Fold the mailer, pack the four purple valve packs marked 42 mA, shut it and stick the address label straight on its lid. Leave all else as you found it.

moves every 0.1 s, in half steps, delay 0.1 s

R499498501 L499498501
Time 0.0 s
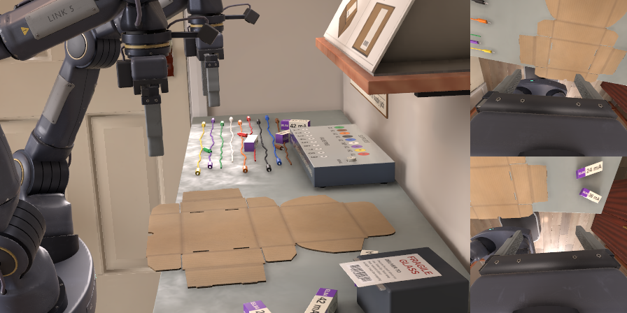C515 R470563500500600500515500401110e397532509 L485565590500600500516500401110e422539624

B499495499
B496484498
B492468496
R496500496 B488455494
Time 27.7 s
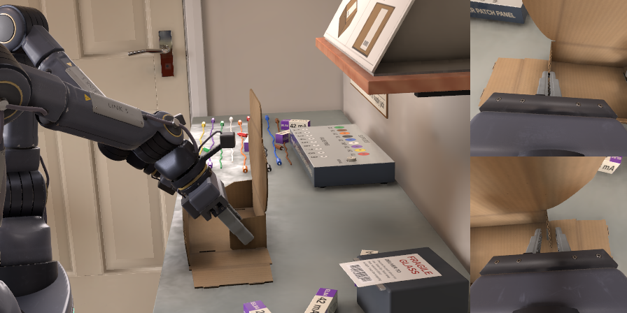C515 R501614537561579507511500401028e419535480 L488613589581557509511500401003e389528612

R493486499
R483464498
R467444494499500504472
R449432484499500513500
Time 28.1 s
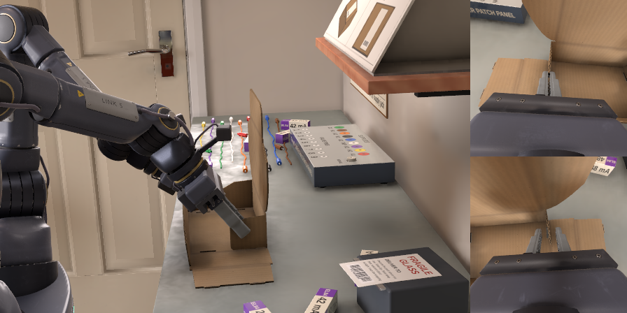C515 R498608536560580506511499401028e414533478 L488613589581557509511500401003e389528612

R430440469497502530500
R414468454496502551500
R407498447495500564500
R415526453495498564500
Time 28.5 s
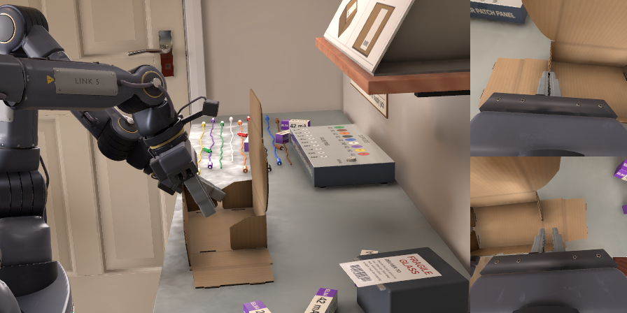C515 R482600528533594503511500401000e405532474 L488613589581557509511500401003e389528612

R433546464494500552500
R460558481495500531500
R491550495498500514500
R523540497
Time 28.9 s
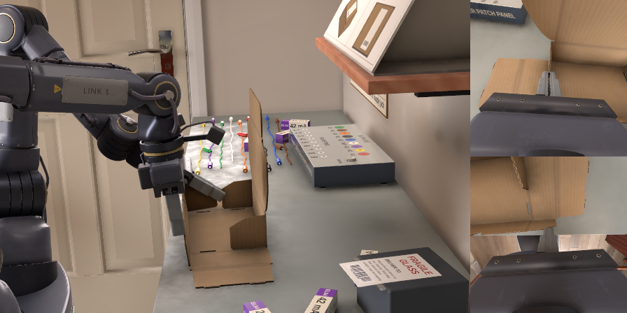C515 R473607523510599501511500401000e408533475 L488613588582557509511500401003e389528611

R550538506 L501504501
R564540520
R563544538
R549548552
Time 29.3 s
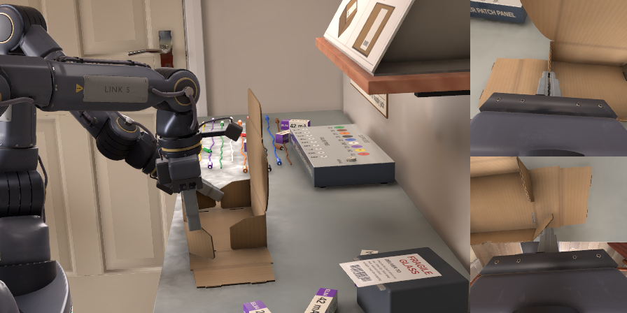C515 R482606528508600502512501401000e419535478 L488614589581558510512500401003e390528611

R530540564
R496504571
R469496562
R449498548
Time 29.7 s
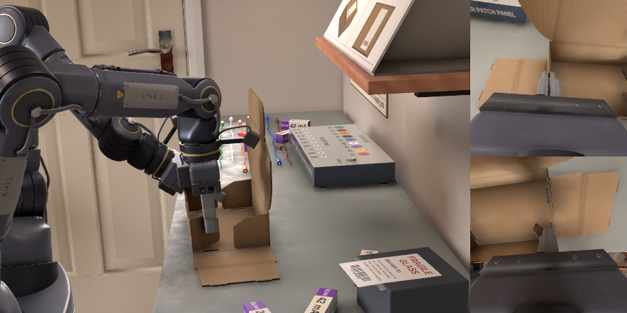C515 R484612541507600500511500401000e428537484 L488614589581558509511500401003e389528612

R450498532
R472498515
R510492490
R547480459
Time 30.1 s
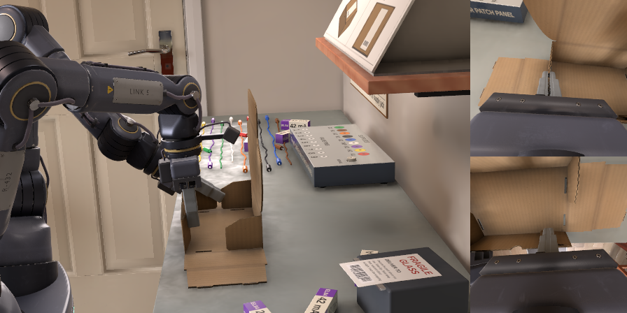C515 R478611545507600500511500401000e426536485 L488614589581557508510500401003e389528612

R561468436506502497500
R543458431512504490500
R524454431524508481500
R524462426533510474500
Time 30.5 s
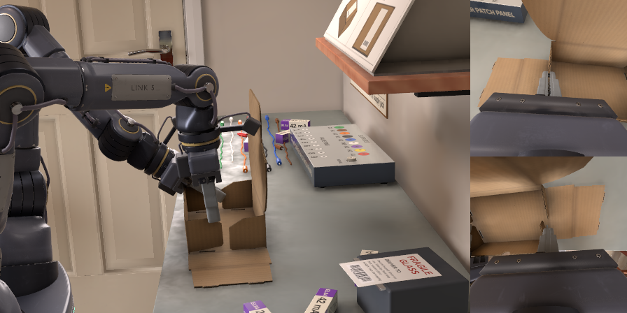C515 R489602529517598513508512401000e419535478 L488613589581557509511500401003e389528612

R535472420542512468500
R543478417547514465500
R545488418549516463500
R545506418546516463500
